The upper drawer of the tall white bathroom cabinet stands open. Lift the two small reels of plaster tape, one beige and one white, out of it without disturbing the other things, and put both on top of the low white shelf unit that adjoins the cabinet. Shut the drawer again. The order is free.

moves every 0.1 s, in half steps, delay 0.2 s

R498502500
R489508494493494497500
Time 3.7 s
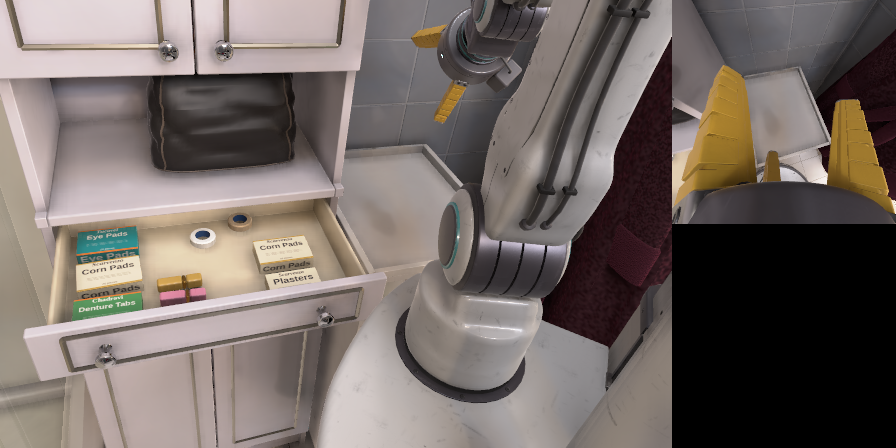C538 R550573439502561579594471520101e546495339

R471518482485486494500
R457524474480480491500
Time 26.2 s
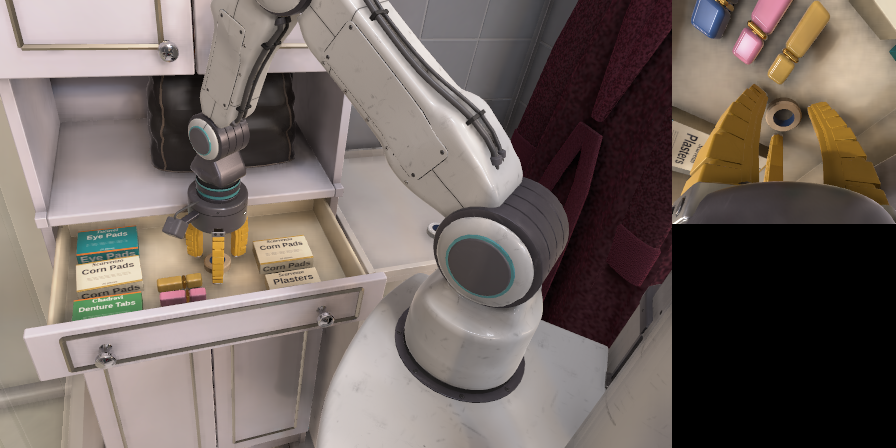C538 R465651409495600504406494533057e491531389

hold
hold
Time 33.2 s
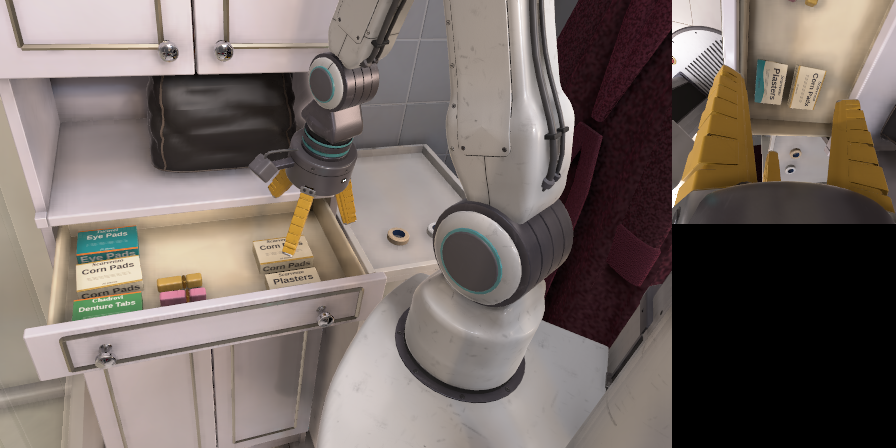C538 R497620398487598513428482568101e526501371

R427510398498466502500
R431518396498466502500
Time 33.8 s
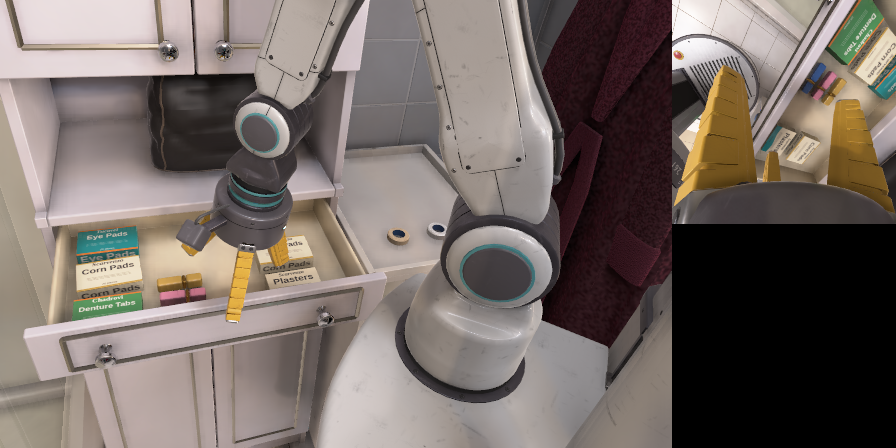C538 R476624369481598506409480538101e514503359

R457580430500482510500
R465592455500490512500
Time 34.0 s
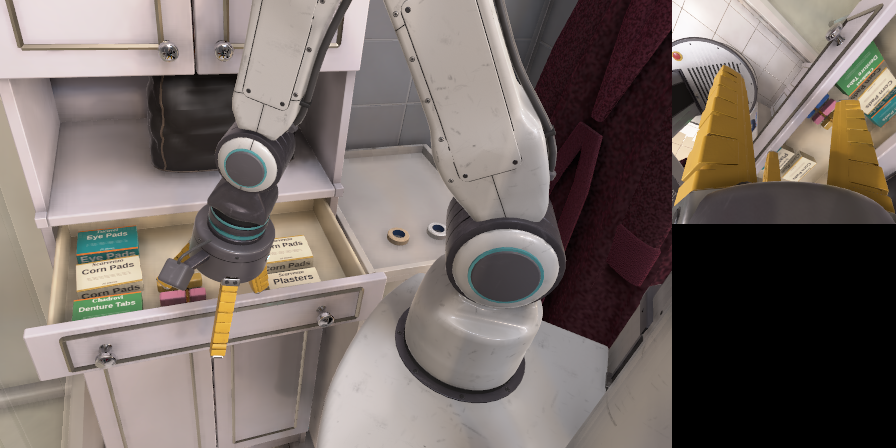C538 R470631357478597503406478527101e502508353

R473584482500498510500
R482566501499504506500
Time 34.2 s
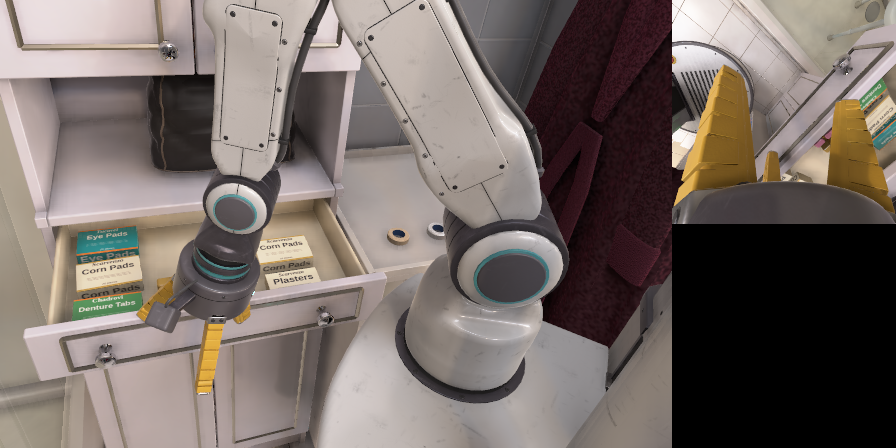C538 R466640353474596502406474523101e491516351

R491538506
hold
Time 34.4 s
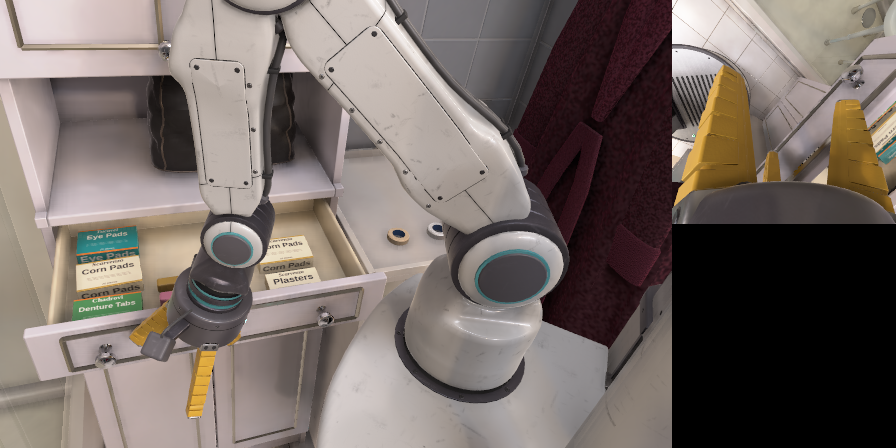C538 R464646353472596502407472523101e487520351

R500502500500500502500
R500502500
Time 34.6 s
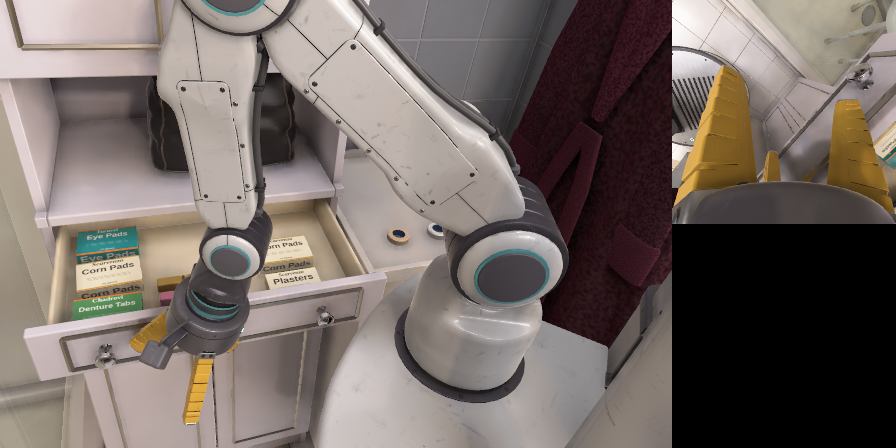C538 R464649353471596502407472524101e483524352

hold
R498502502
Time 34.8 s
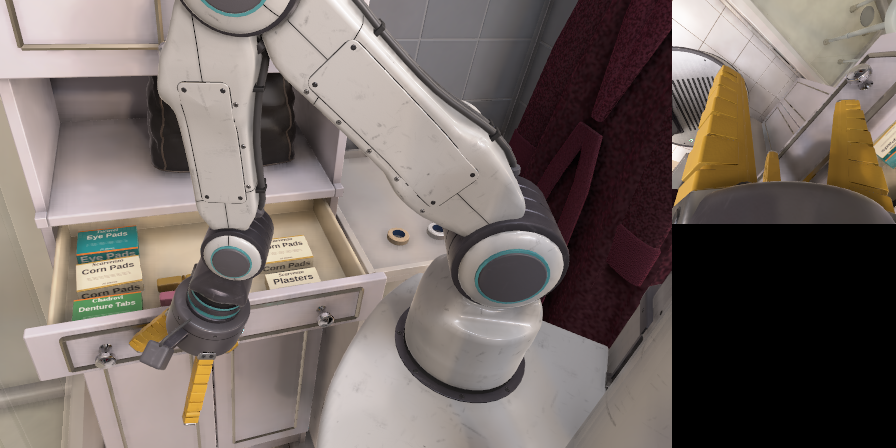C538 R464648353471596502407471524101e483524352

R494502515
R491502530502500502500
R486502543505500503500
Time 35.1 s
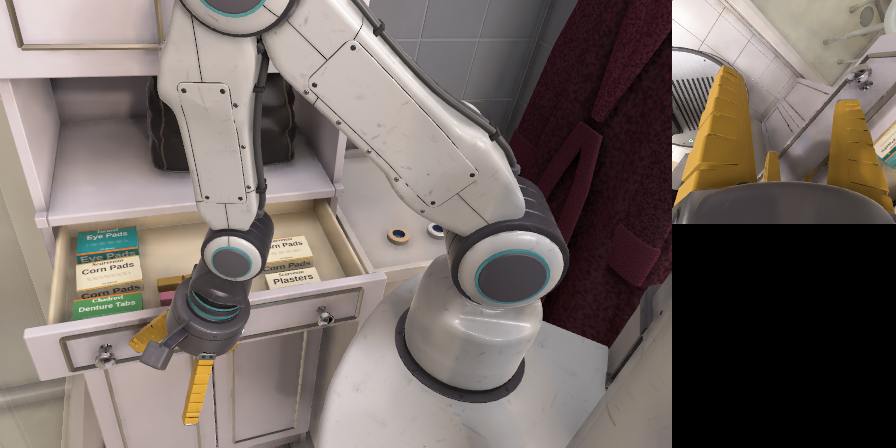C538 R464649353471596502407471524101e483524352

R482502553505502503500
R478502568507502503500
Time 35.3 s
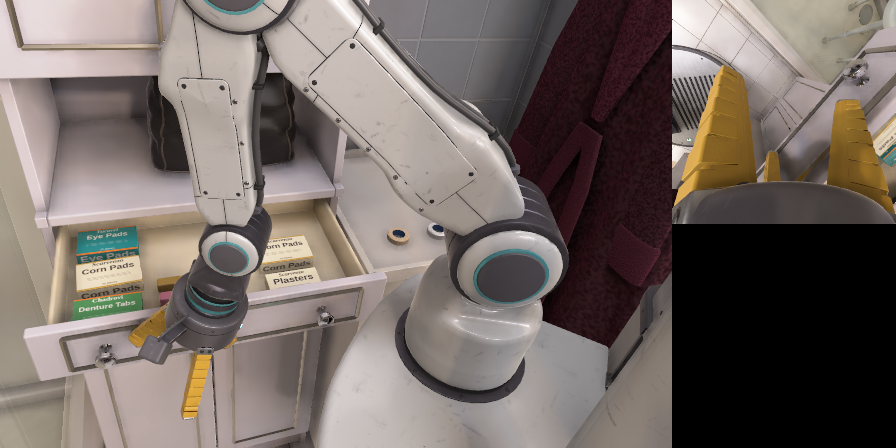C538 R463648356470595503408471524101e483524354

R476502579507502505500
R473502583509504505500
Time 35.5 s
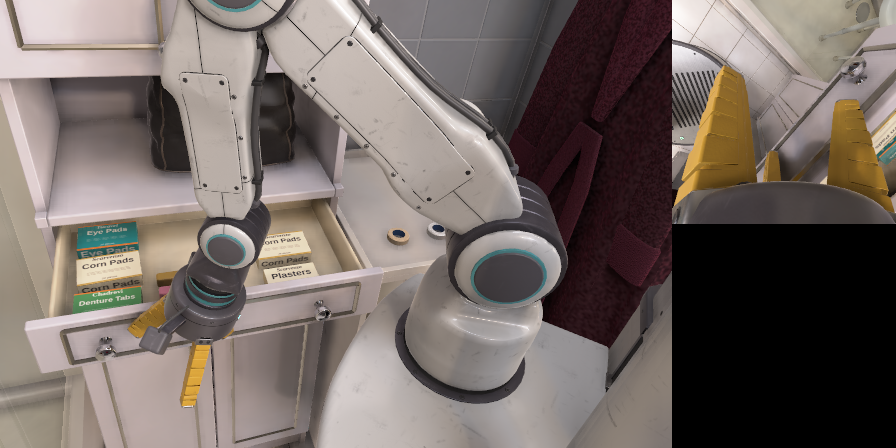C538 R461649360470595505408469523100e483525357

R473502585509504505500
R473502585509504505500
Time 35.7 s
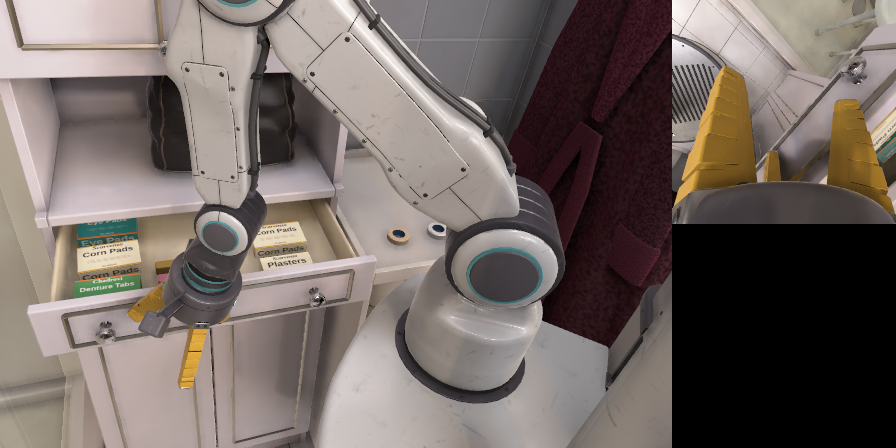C538 R459649368469595508408468522100e483525362

R473502585509504505500
R473502585509504505500
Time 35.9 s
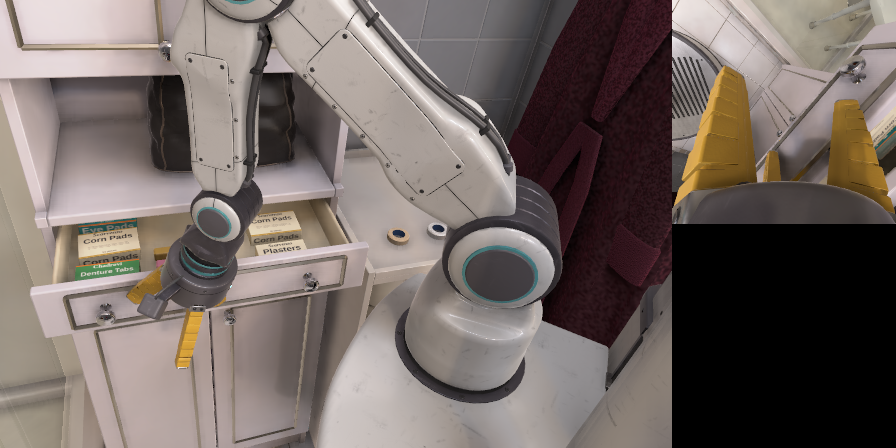C538 R456649376468594511408466522100e484526367

R475500583509504505500
R476500579509504505500
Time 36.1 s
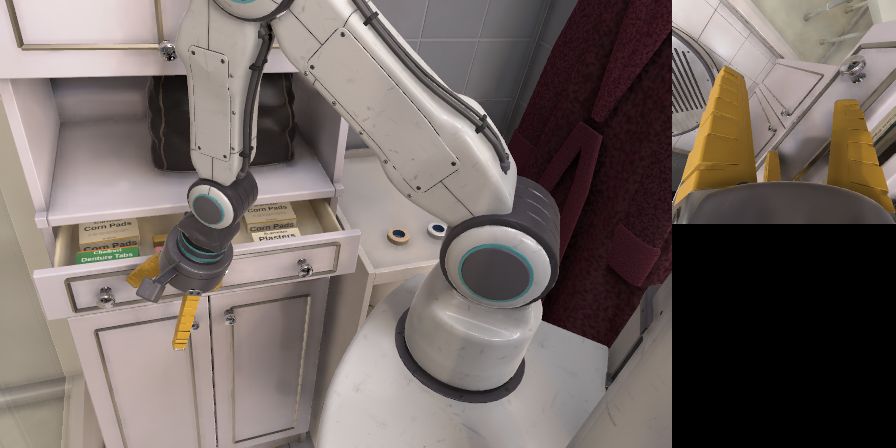C538 R453649384467593513409464521100e485528372

R479500572507502505500
R482500564507502503500
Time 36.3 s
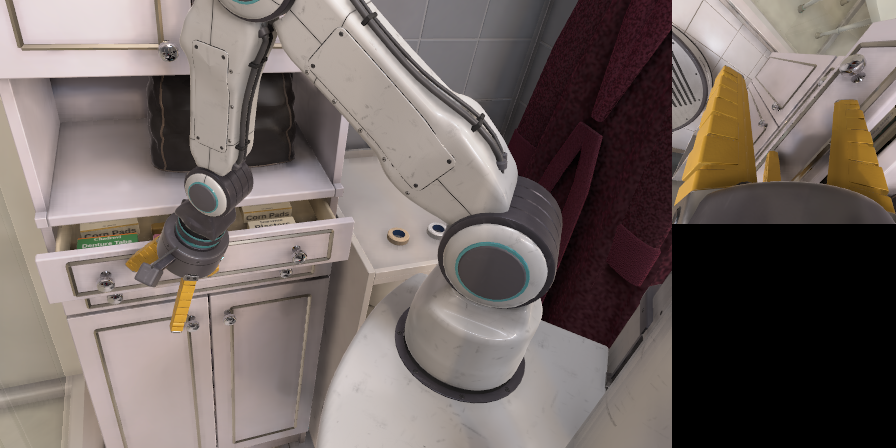C538 R450650394466592517410463521100e486530378

R486500553505502503500
R488500542505502503500
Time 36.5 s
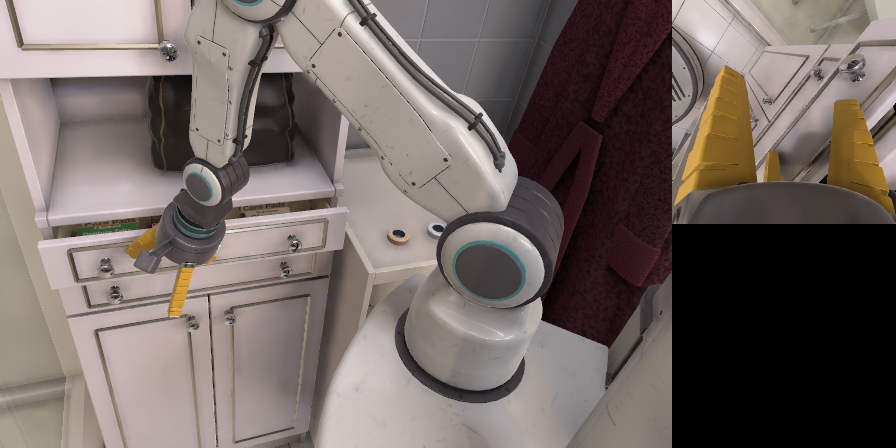C538 R448650401465592519410461520099e486531381

R491500534
R495500521
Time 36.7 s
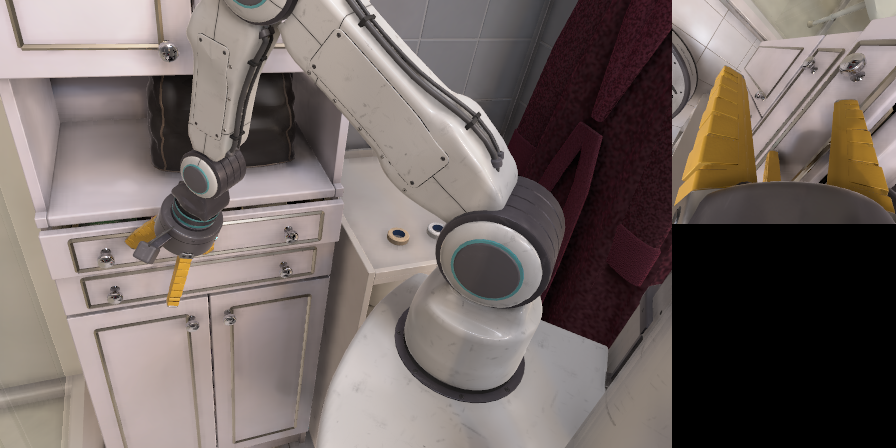C538 R447650404465591520410461520099e486532382

hold
hold
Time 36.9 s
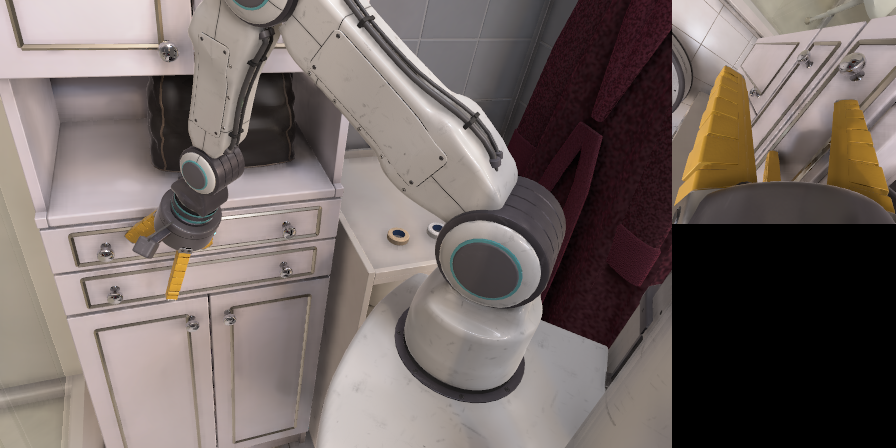C538 R446650407465591521410461520099e486532383

R505494491500498502500
R511488470500494500500
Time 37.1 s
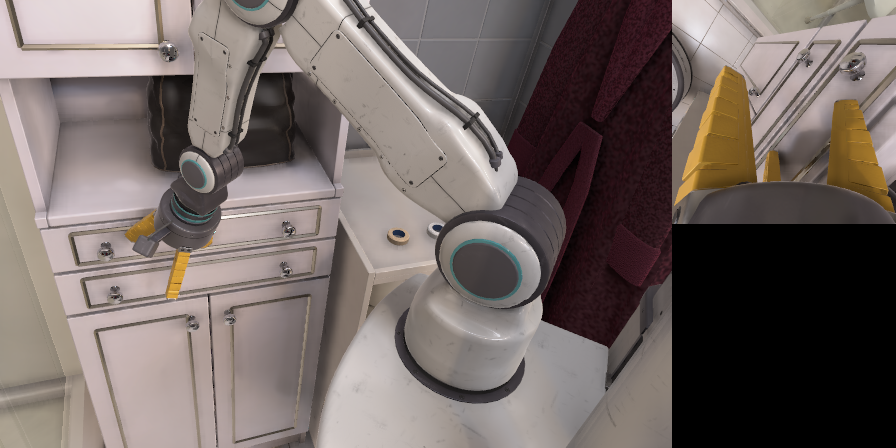C538 R446650407465591521410461520099e486532383

R520482444497490496500
R522478434497488494500
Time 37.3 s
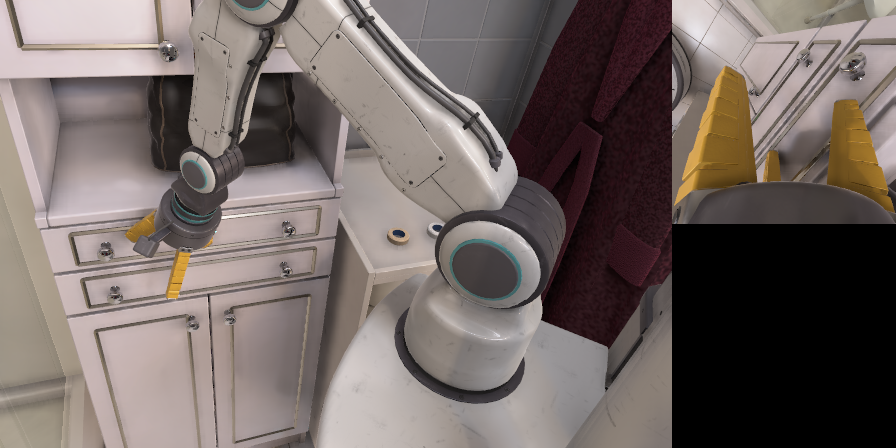C538 R446649407464591521410460519100e487532383

R522470432497486494500
R520464436497486494500
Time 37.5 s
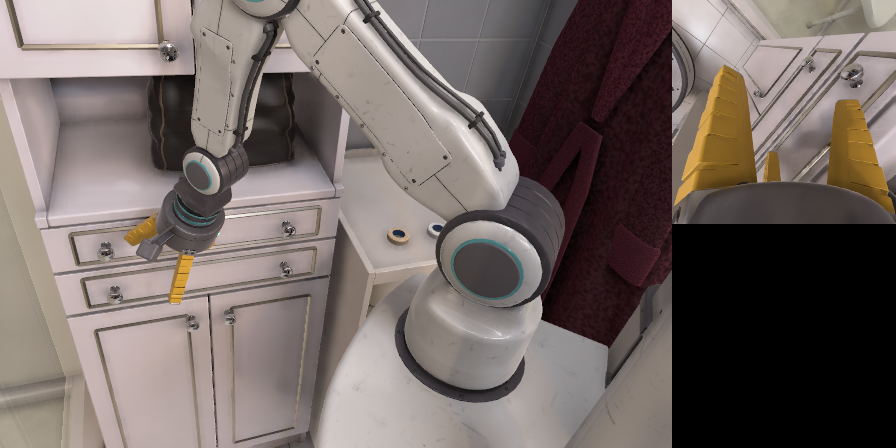C538 R448647401465591520409461516101e487529380

R516468449497490494500
R510478462497492496500
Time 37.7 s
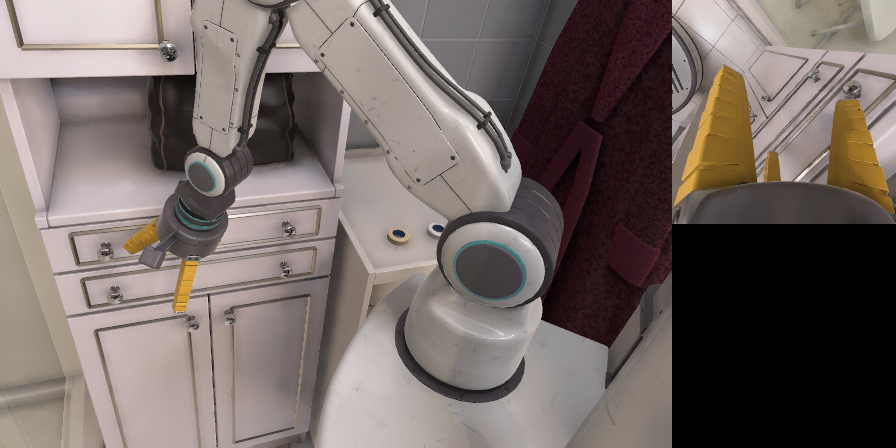C538 R450644394465592517408463512101e489525375

R505490479
hold
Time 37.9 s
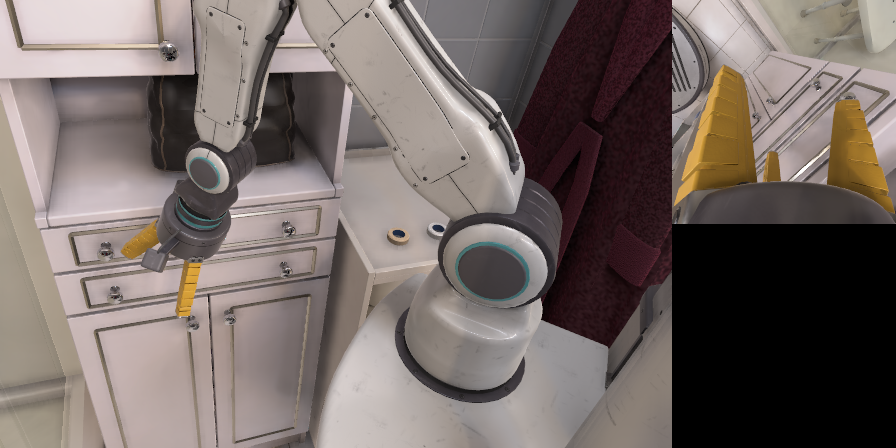C538 R453639388467593515407465508101e492519370

R500502498
hold
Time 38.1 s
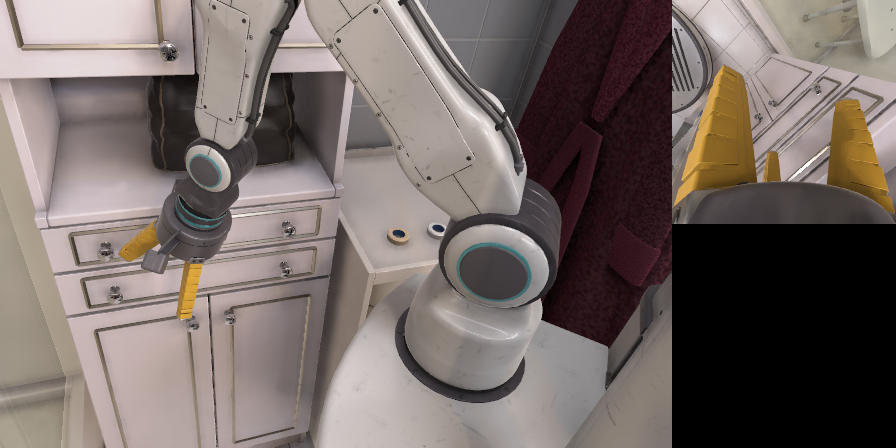C538 R453638386467593514406465507101e492519370

hold
hold
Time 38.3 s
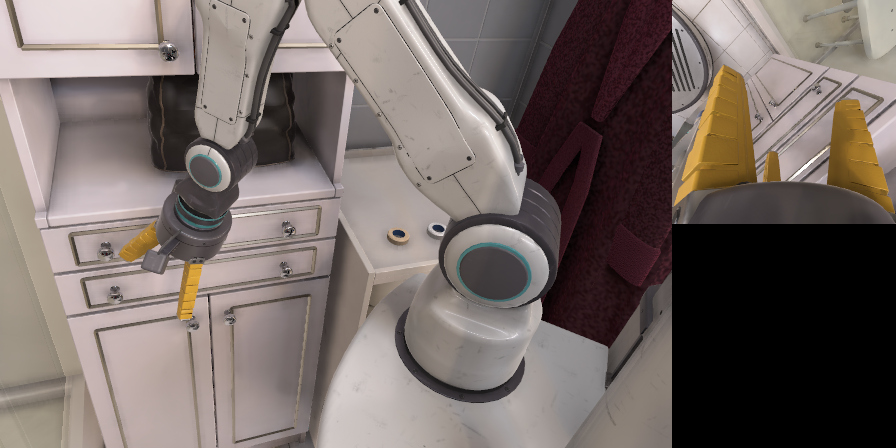C538 R453638386467593514406466507101e492519370

hold
hold
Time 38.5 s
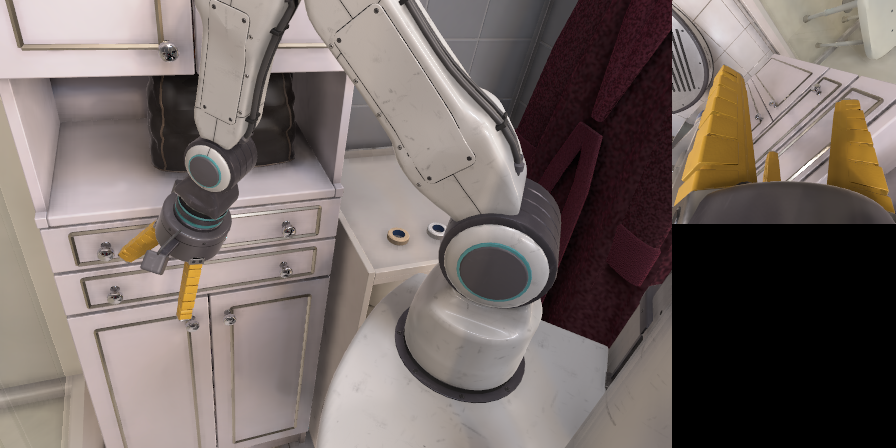C538 R453638386467593514406466507101e492519370

hold
hold
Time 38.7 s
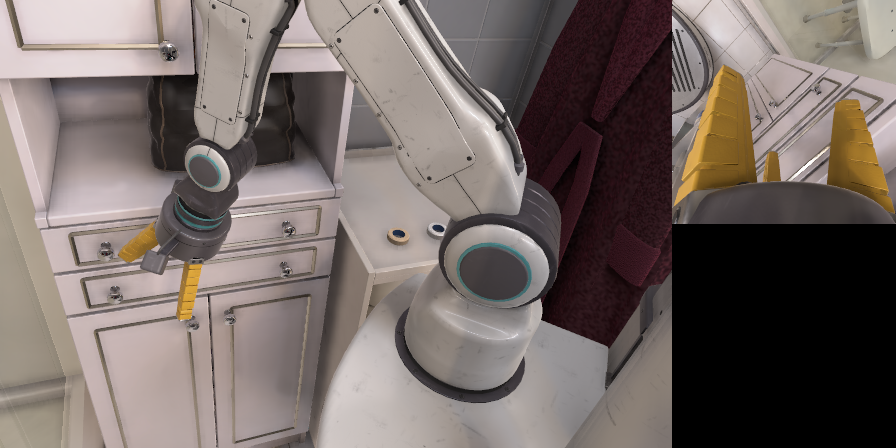C538 R453638386467593514406466507101e492519370

hold
hold
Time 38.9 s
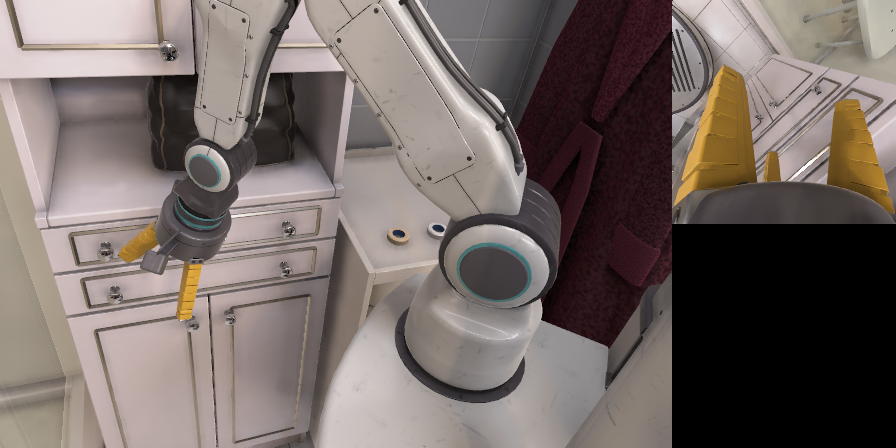C538 R453638386467593514406466507101e492519370

hold
hold
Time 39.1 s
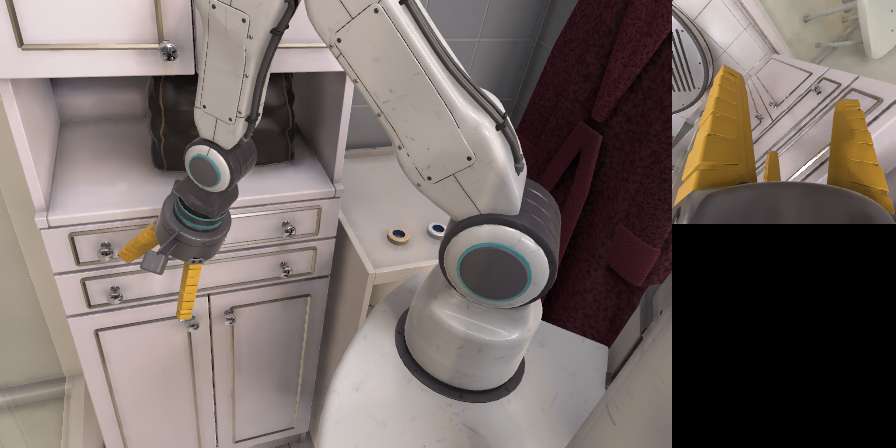C538 R453638386467593514406466507101e492519370

done
